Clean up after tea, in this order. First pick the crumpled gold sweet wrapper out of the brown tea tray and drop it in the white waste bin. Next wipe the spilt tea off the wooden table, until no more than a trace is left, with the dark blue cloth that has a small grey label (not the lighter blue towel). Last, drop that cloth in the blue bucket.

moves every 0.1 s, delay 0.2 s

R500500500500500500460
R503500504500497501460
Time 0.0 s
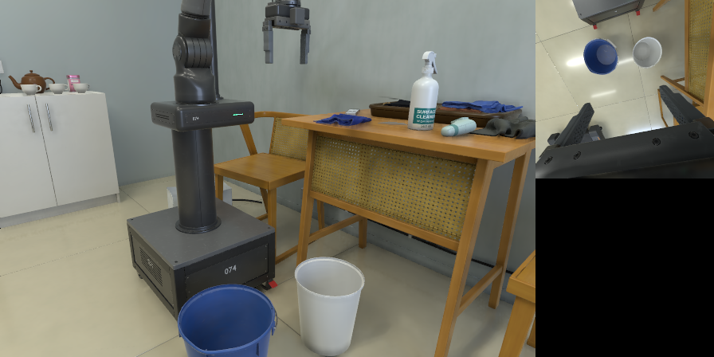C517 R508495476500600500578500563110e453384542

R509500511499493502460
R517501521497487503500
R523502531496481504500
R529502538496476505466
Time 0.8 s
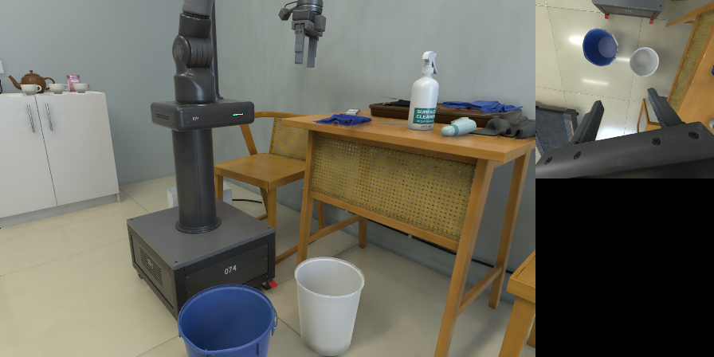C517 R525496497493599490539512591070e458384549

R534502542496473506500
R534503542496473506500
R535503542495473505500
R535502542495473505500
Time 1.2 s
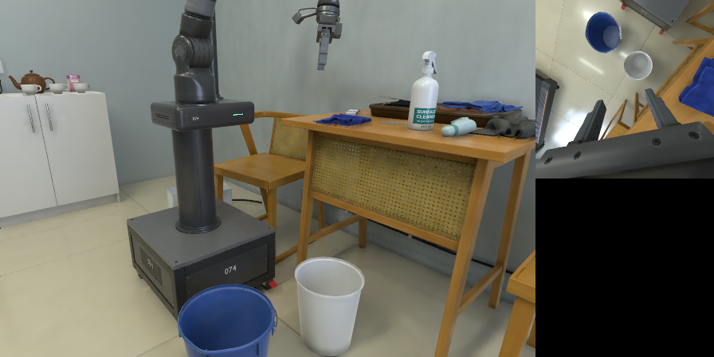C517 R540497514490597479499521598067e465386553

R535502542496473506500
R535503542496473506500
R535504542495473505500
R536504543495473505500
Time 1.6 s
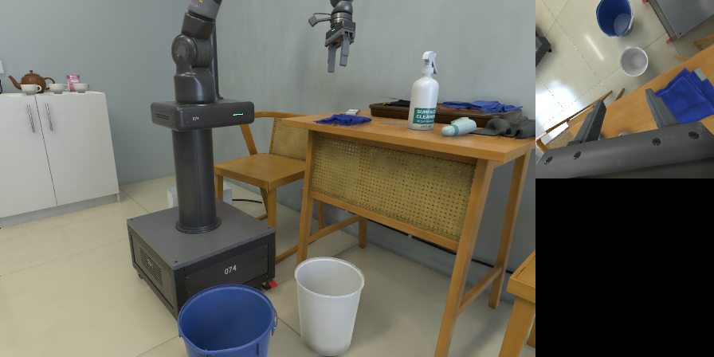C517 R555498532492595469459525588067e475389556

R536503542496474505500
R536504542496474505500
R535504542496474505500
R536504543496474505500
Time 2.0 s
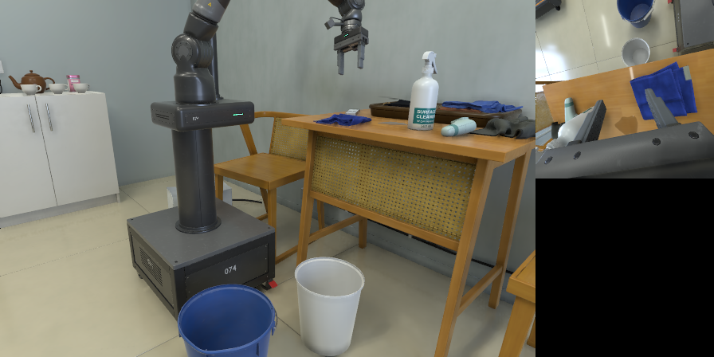C517 R570500550499592461427526564067e485395561

R536504543495474506500
R536505543495474505500
R536506543496474505500
R536506543496474505500
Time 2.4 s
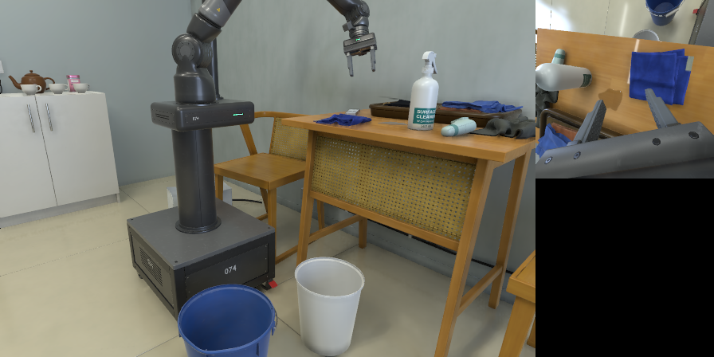C517 R586502568507590456407522530067e497403567

R536506544496475505500
R536505544496475505500
R536506544496475505500
R537506543496474504500
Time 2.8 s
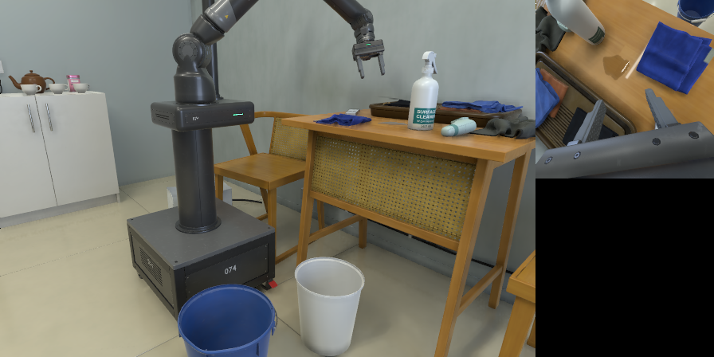C517 R601504587516588455401514493067e508413574

R536506544496474504500
R536507544496475505500
R535510544496476505500
R532516540497481503500
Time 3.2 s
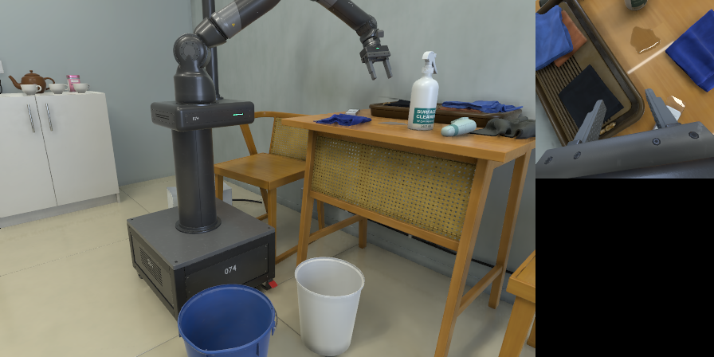C517 R616507605526587458410505456067e517427584

R527522535498486502500
R520524525499492501500
R512519515500496500500
R506511507
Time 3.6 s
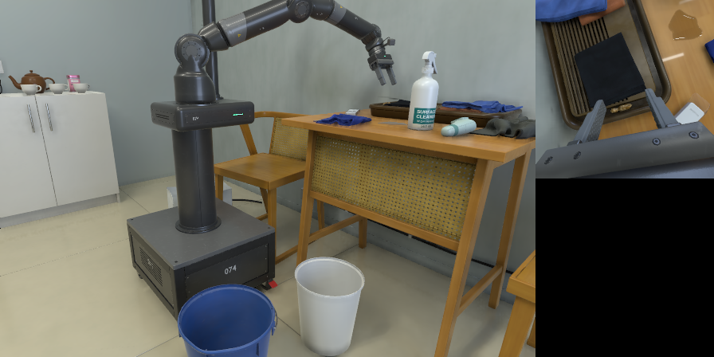C517 R628515619530587461421499438067e524444595

R503505503
hold
hold
hold
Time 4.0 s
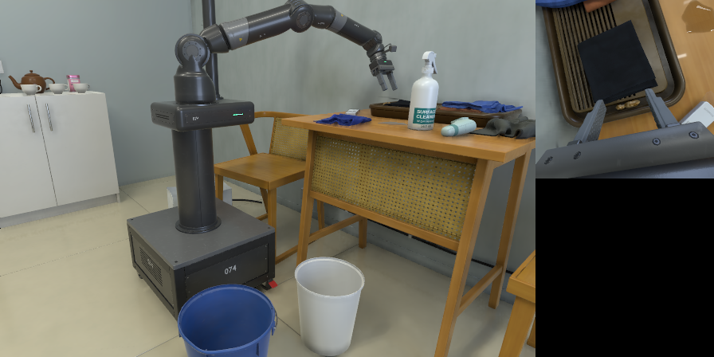C517 R630519621531587461422500437067e525448597

R500499500
hold
hold
R500499500
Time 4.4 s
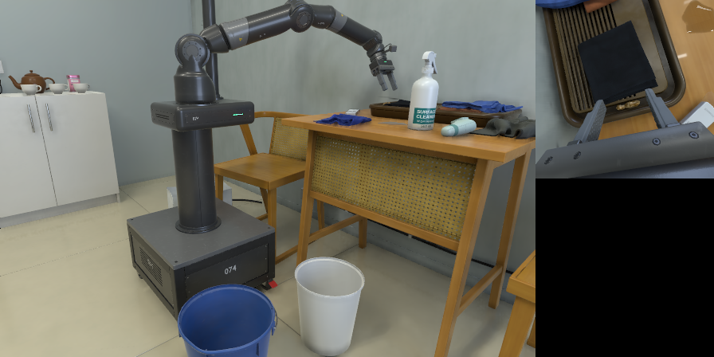C517 R630518621531587461422500437067e525448597

hold
hold
R500501501
R500507502
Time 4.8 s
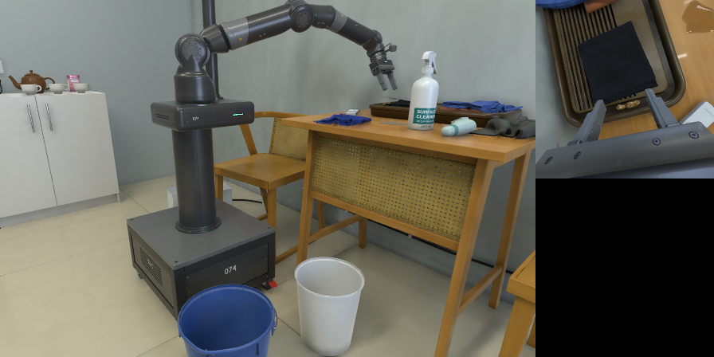C517 R630518621531587461422500437067e525448597

R500516503500499500500
R500524504500498500500
R500528505
R500525504
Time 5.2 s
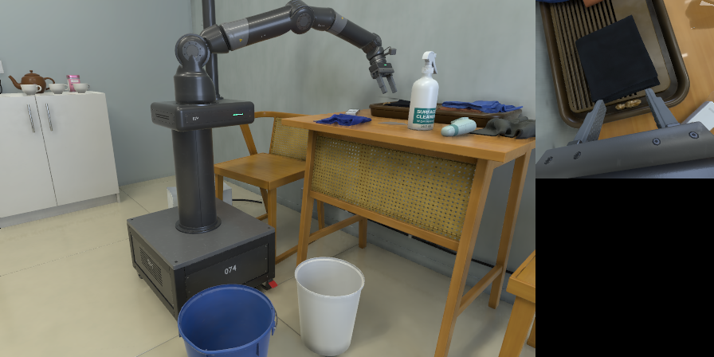C517 R630524622532587462423500436067e526450598

R500518502
R500509501
R500503501
hold
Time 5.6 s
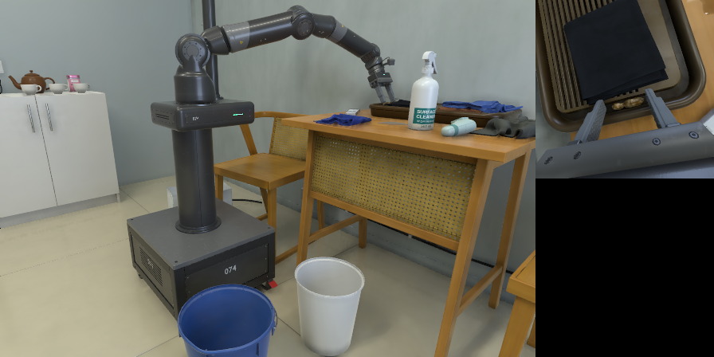C517 R630532624532587462423500436067e527455599

hold
hold
R500502500
R500504500
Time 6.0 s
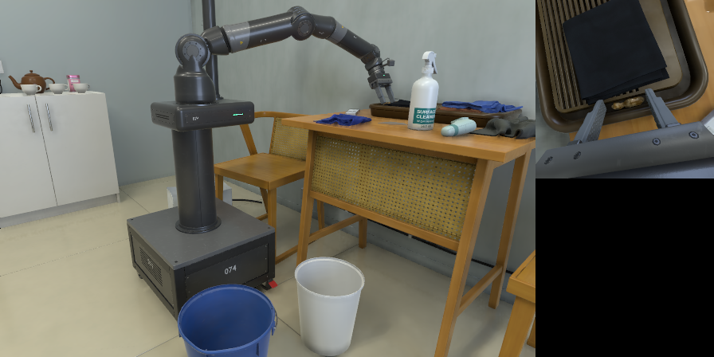C517 R630532624532587462423500436067e527455599

R500506500
R500505500
R500506500
R499506500
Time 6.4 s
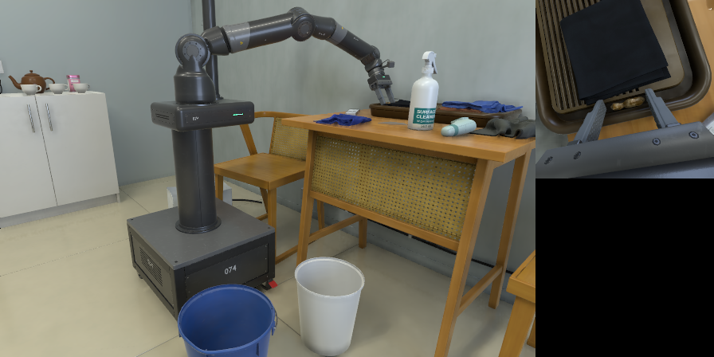C517 R630535624532587462423500436067e527456600

R499500500
hold
R500499500
hold
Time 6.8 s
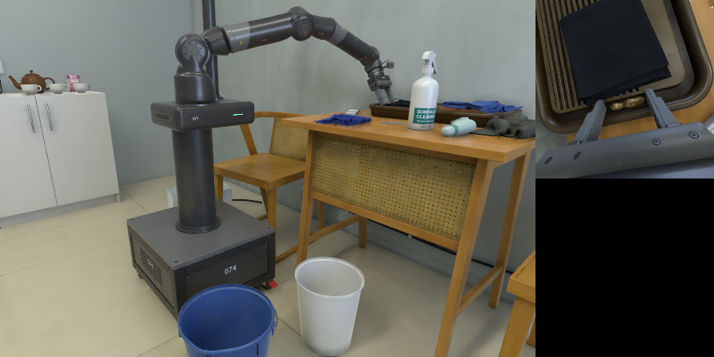C517 R630534624532587462423501436067e527455599

hold
hold
R500500499500499500487
hold
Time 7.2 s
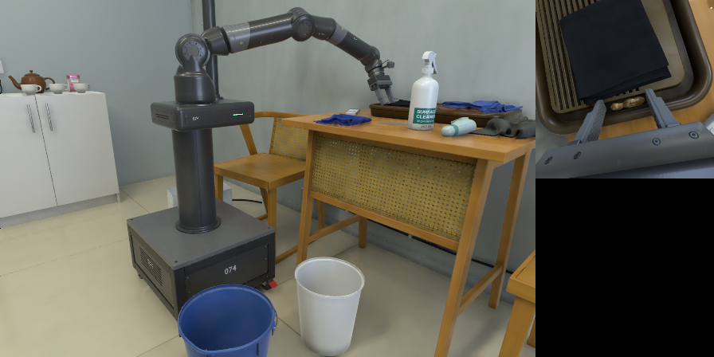C517 R630534624532587462423500436067e527456600

hold
R499500500
hold
hold
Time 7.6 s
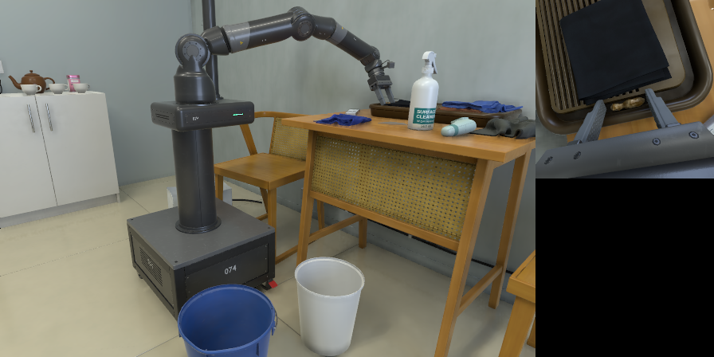C517 R630535624532587462424500435061e527455599

hold
hold
hold
hold
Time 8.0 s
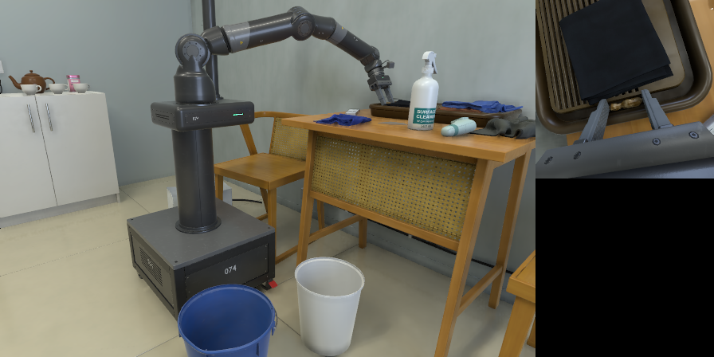C517 R630534624532587462424500435055e527455599

hold
hold
hold
R500501500
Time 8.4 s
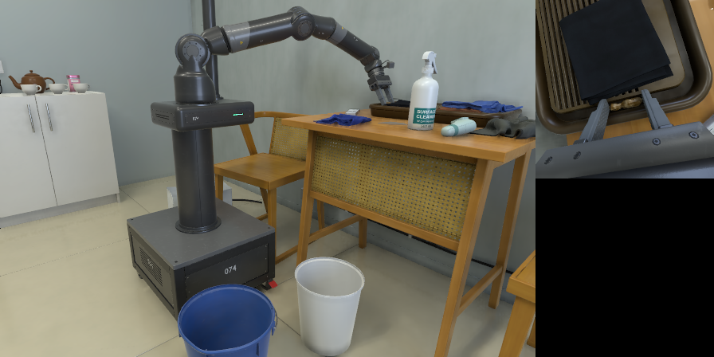C517 R630534624532587462424500435055e527455599

hold
hold
R498491499
R495481496
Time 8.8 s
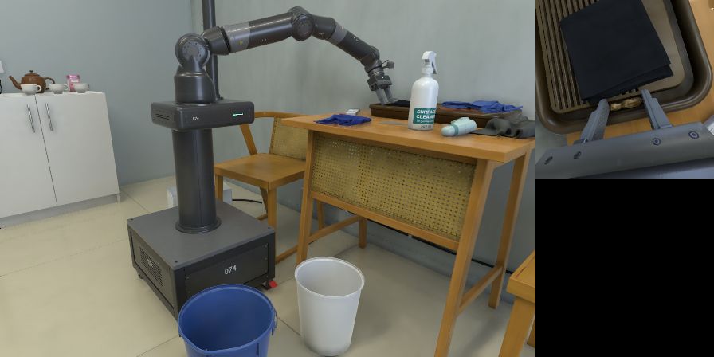C517 R630535624532587462424500435055e527455599

R491472489500501500500
R486471481501501501500
R479478470502501502500
R473489460503501503500
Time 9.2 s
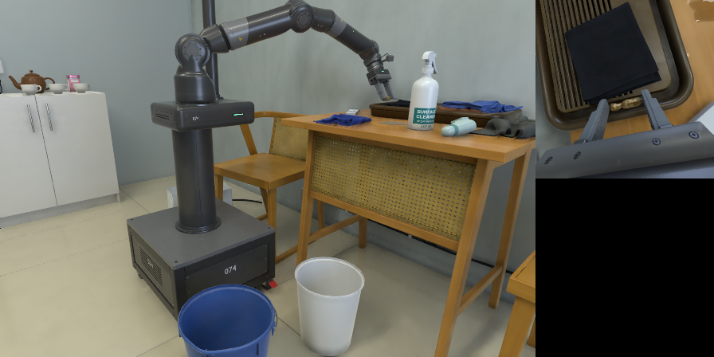C517 R626525619532587462423500436055e524444594

R470497454503501503500
R469498452504501503500
R468499452504502503500
R468499452504502503500e481472460
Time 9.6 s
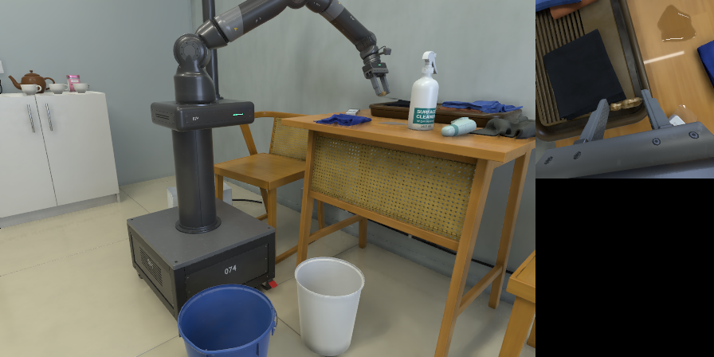C517 R614522602529590466423501436055e518426578

R468500453504501504500
R468500452504501504500
R468499452504501503500
R468499452504502503500
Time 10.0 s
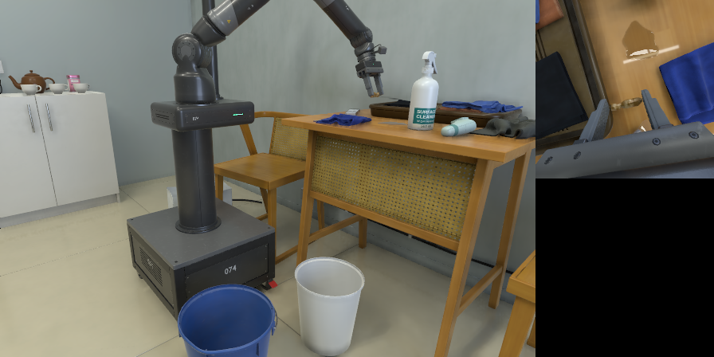C517 R600522582524593471422501438055e509415562

R468500452504502503500
R468500453504501504500
R468499452503501504500
R468499453504501503500
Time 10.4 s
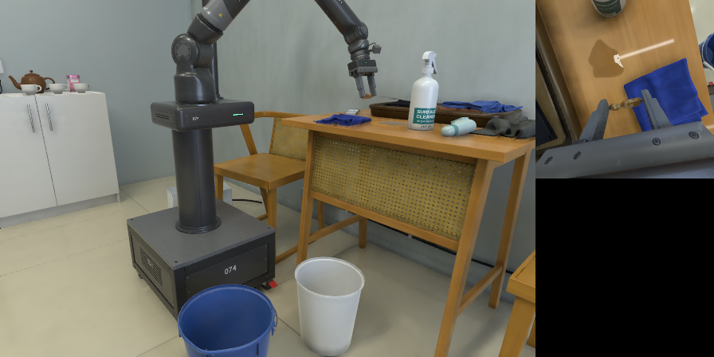C517 R586522561520595476420501439055e498407550

R469500453504501503500
R468500452504501503500
R468500453504501504500
R468499453504502503500
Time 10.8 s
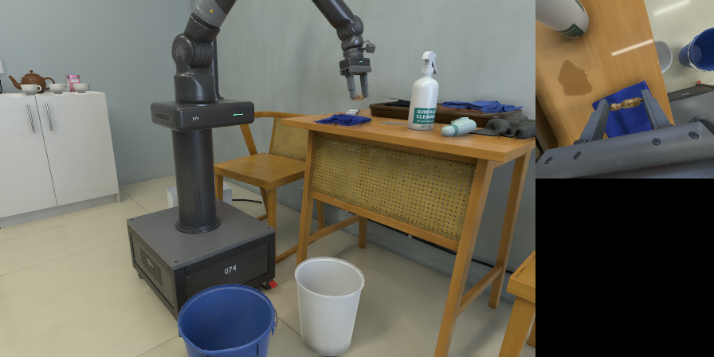C517 R573522542516597481420501441055e487402539

R468500453504502503500
R468500452504501503500
R469503453504501503500
R469508453503501504500
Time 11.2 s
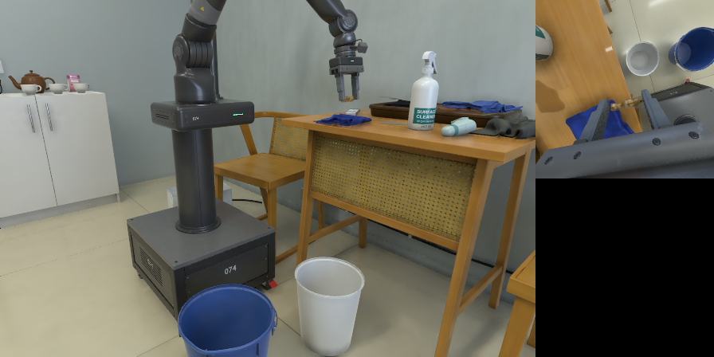C517 R559522522511598486418501442055e476399528

R471516455504501504500
R473525458504501503500
R477536464504502503500
R482544471503501503500
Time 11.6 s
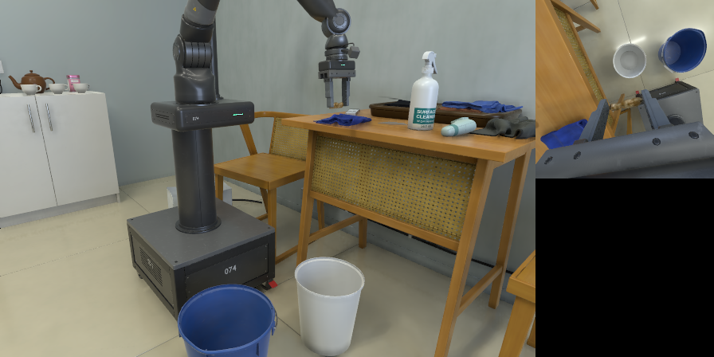C517 R547528503506599492417501444055e469403517

R488550479502501502500
R493554486502501502500
R498556492
R500557495501500501500
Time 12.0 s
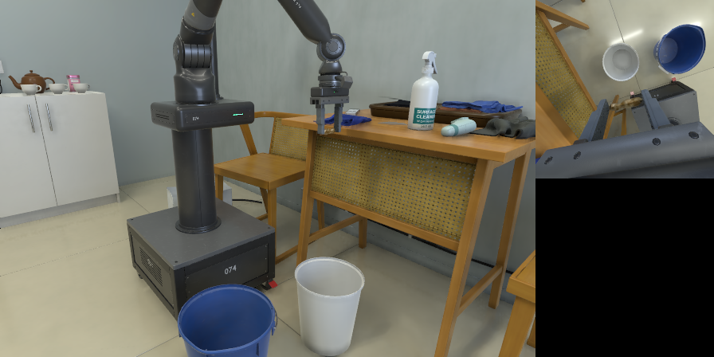C517 R541549493503600496417500445055e474415505

R502556498501500501500
R502557499
R503556499500501500500
R503556500500501500500
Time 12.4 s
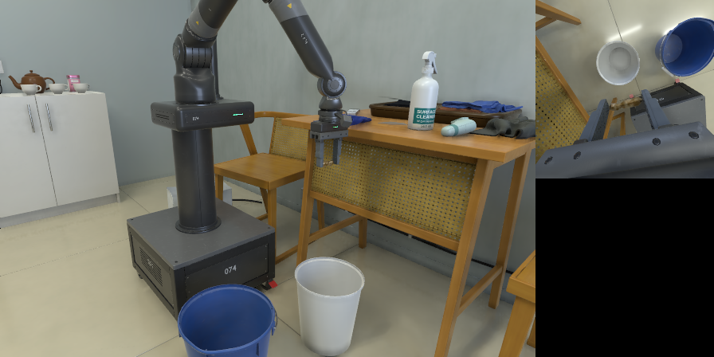C517 R542573492501600498416500445055e484432499

R502557500501500500500
R503557501
R503556501500500500500
R504556503
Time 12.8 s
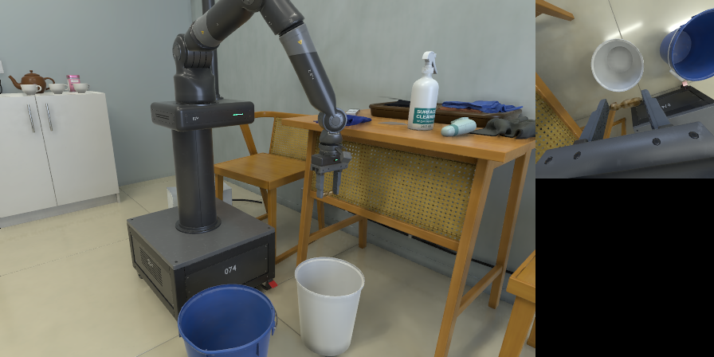C517 R543597492501600500416500446055e493451496

R504556502
R505556504
R505556504
R505556504
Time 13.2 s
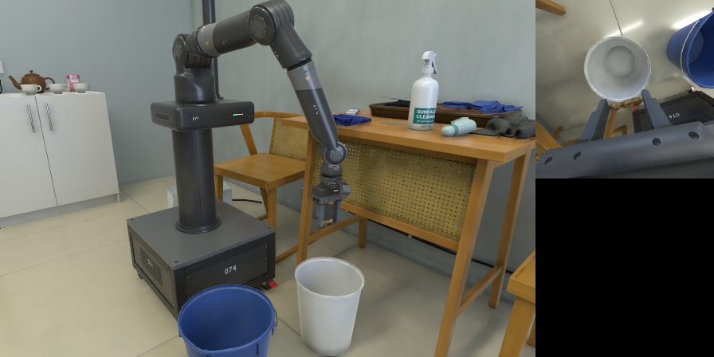C517 R544621493500600500416500446055e500473497

R504553503
R503547503
R503535502
R502523501
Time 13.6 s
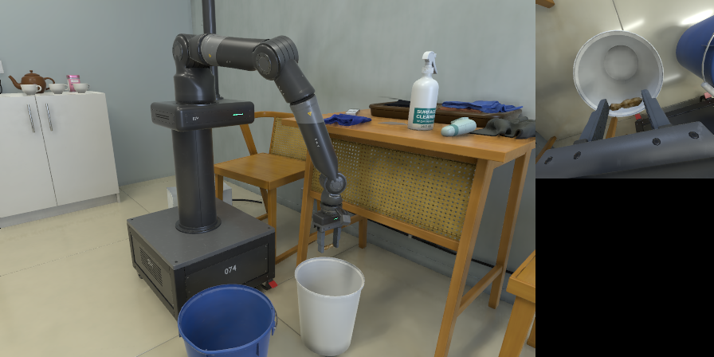C517 R546644495500600500416500446055e502495500

R502511501
hold
hold
hold
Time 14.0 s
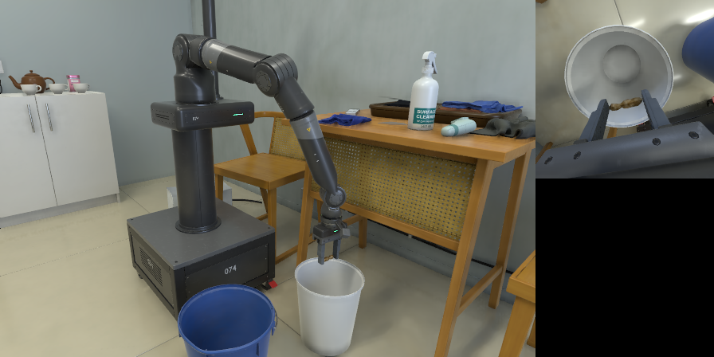C517 R547650495500600500416500446055e502502501

hold
R500499500500500500528
hold
hold
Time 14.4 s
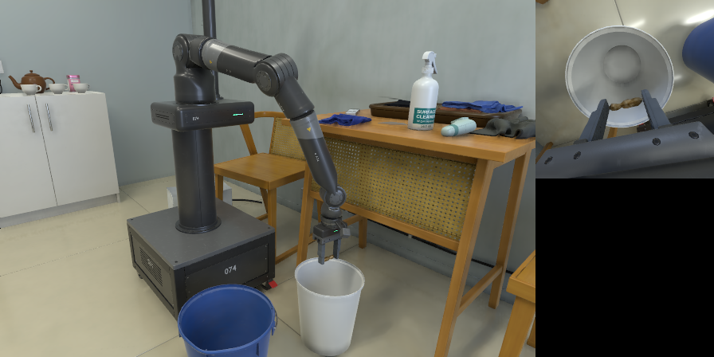C517 R547650495501600500416500446055e503501501

R500500500
hold
hold
hold
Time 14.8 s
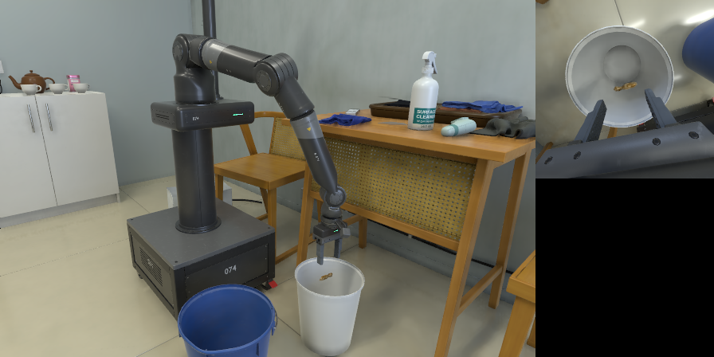C517 R547650495500600500416500446074e503501501

hold
hold
hold
hold
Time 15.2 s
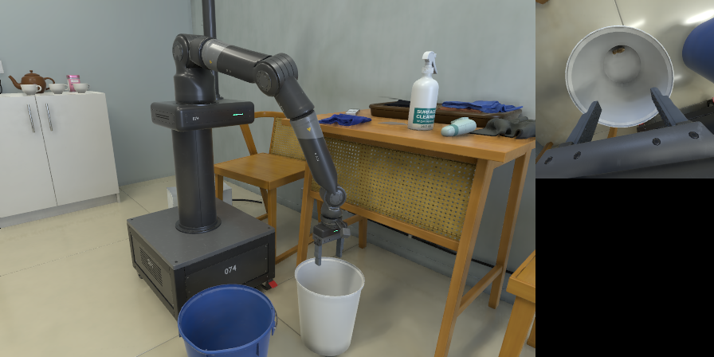C517 R547650495501600500416500446083e503501501

hold
R499491499
R498480498
R498467497
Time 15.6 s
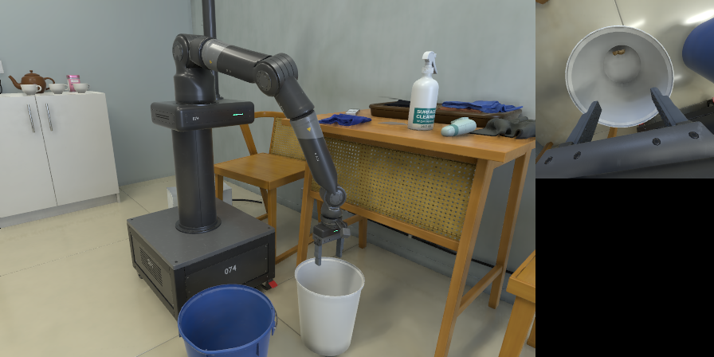C517 R546649495500600500416500446083e503500501

R497458497
R496450497
R495447497
R496445497
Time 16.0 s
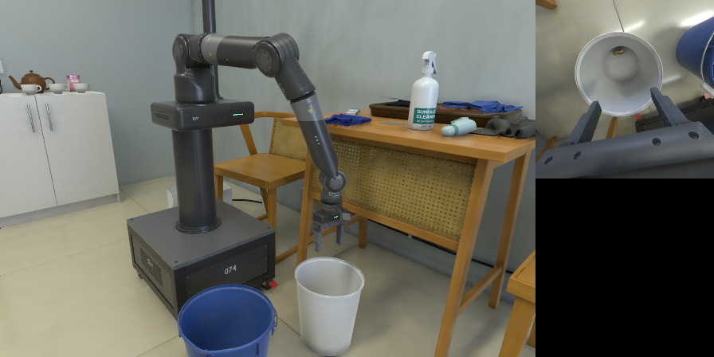C517 R545632494501600499416500446083e502483498

R496445497
R496445497
R496445498
R497445499
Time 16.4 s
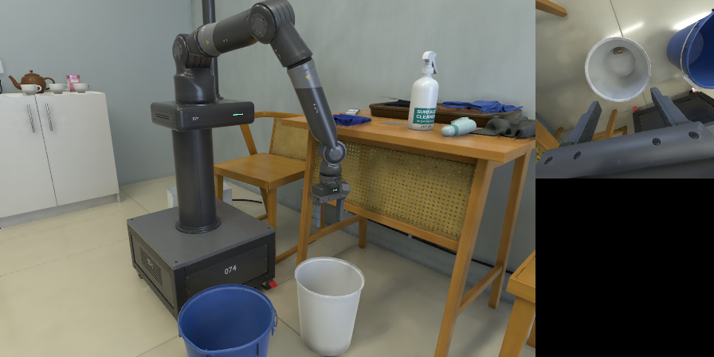C517 R543609492501600499416500446083e498461497

R497445499
R497445500500500500500
R497445500
R497445501500500500500
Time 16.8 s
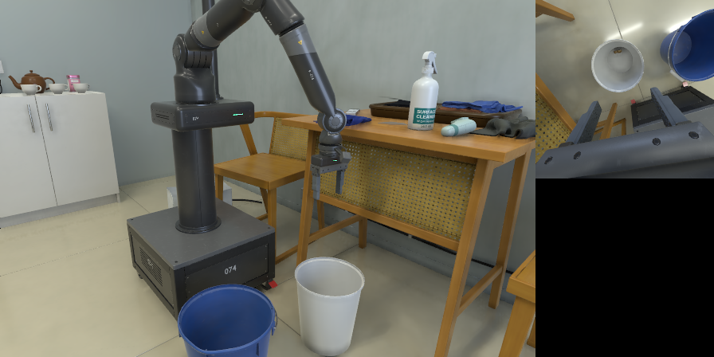C517 R542586492501600499416500446083e489442497

R497445502
R497445502500500500500
R498445503499500500500
R499445504499499499500
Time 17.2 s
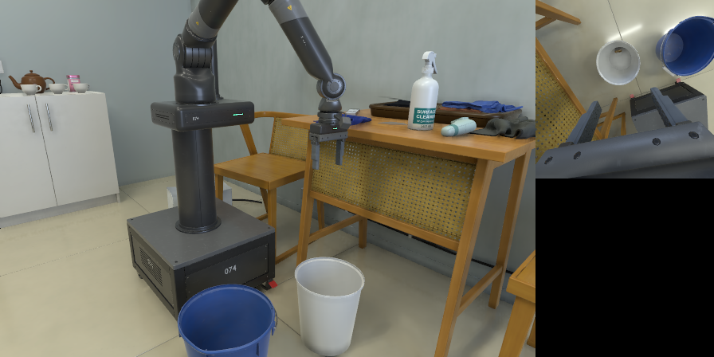C517 R541562492502600498416500446083e479425501

R500445505499499499500
R503446508499499499500
R507448514498499498500
R512452520496499497500
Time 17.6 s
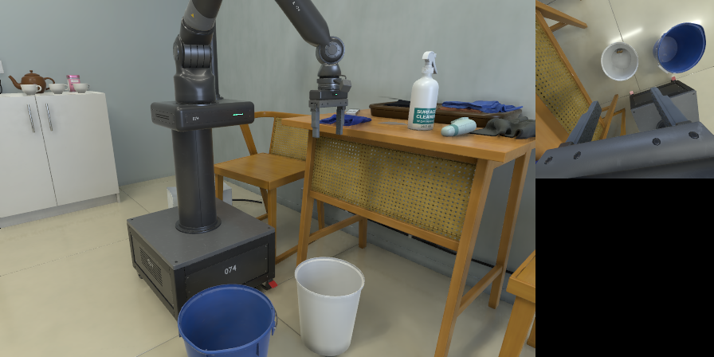C517 R541539495503600496417500445083e469410508

R517457526494499496500
R523465534493498495500
R527473538493497495500
R530482541492497494500
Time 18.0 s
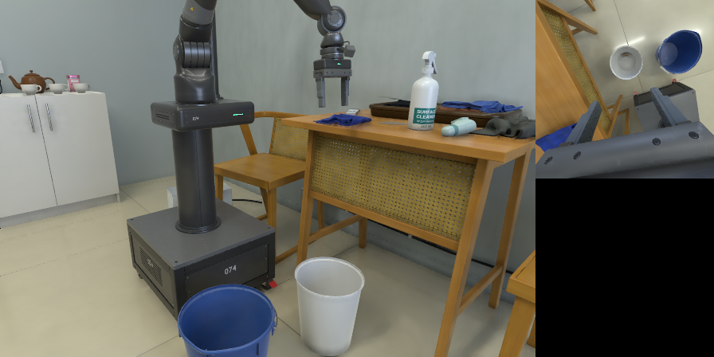C517 R548521505509599488418501443083e466398521

R532489542491497493500
R533493543491497493500
R534495543492498494500
R534496543492498494500
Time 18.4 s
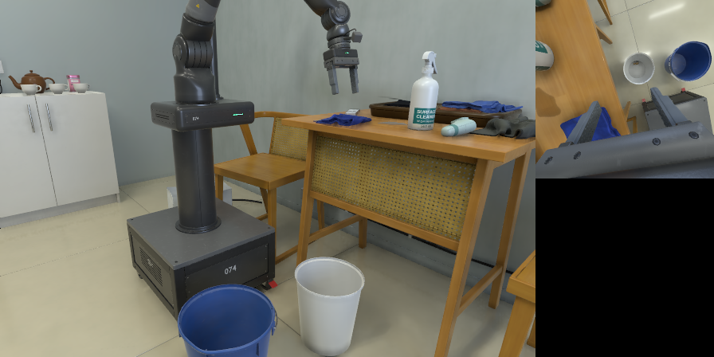C517 R561515523519595477421501439083e473395535

R533496543491497493500
R530496540491497493500
R527496535493498494500
R520497526495498496500
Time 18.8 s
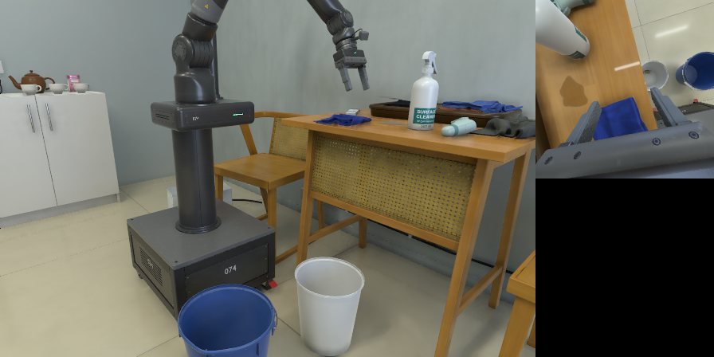C517 R575514541528590466423500436083e483396547

R513498518496499497500
R507498509
hold
hold
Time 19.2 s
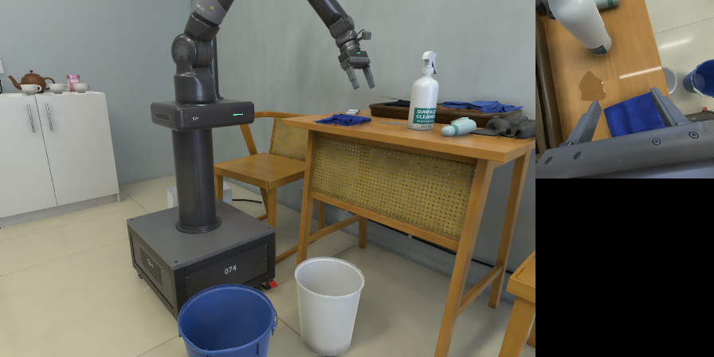C517 R581513549532586461424500435083e488398553

hold
R497508503
R495518508
R492529513
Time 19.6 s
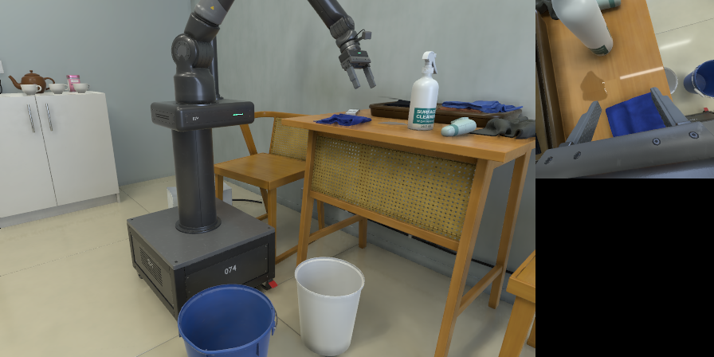C517 R581514549533586462424500435083e488398553

R489536515
R489540515
R492538512
R495531507
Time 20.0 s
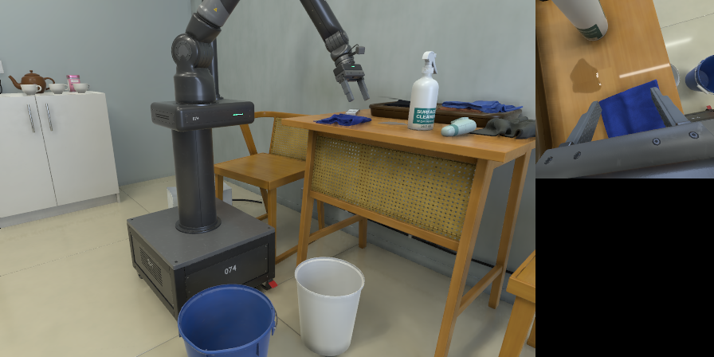C517 R577528555532586462424500435083e495402556

R498522503500499500500
R499511501
hold
hold
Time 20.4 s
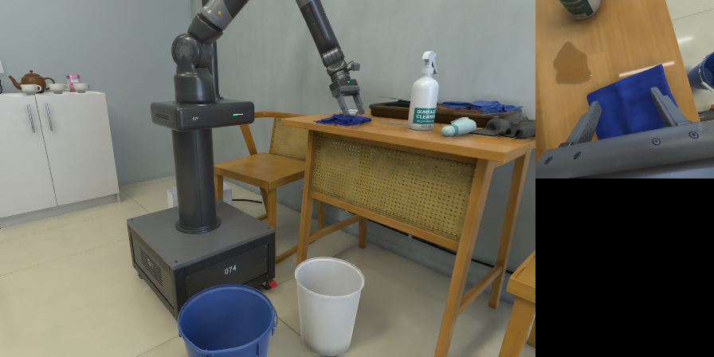C517 R576538557532587462424500435083e501407558

hold
hold
hold
R500502500
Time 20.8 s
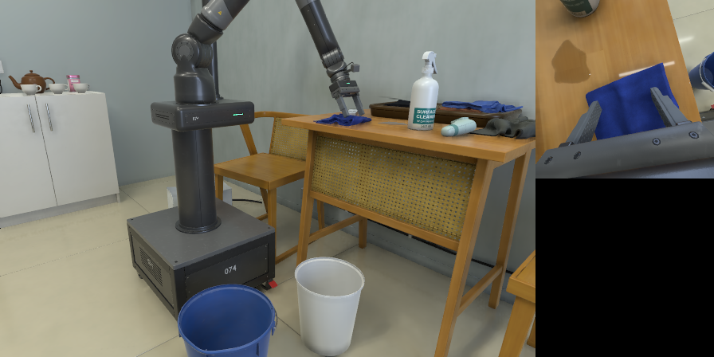C517 R576538557533587462424500435083e501407558

R500504500
R500506500
R500506500
R500506500
